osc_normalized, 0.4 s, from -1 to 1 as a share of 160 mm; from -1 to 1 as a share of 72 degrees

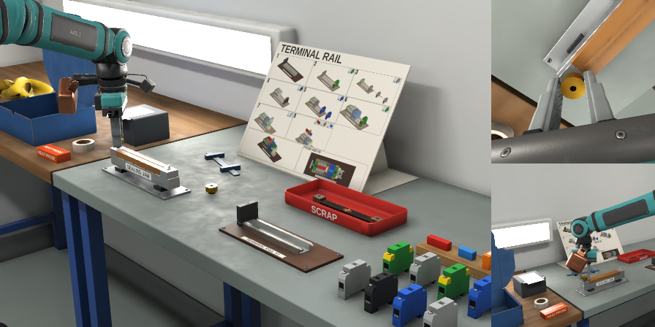R 652 -33 76, 0 0 -100, -94 -35 0, 25. Camera -1008 -910 635, 90 30 -32, 31 -95 -3

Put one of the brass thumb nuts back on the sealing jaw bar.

[0.004, 0.005, -0.007, 0.000, 0.000, -0.667, 0.99]
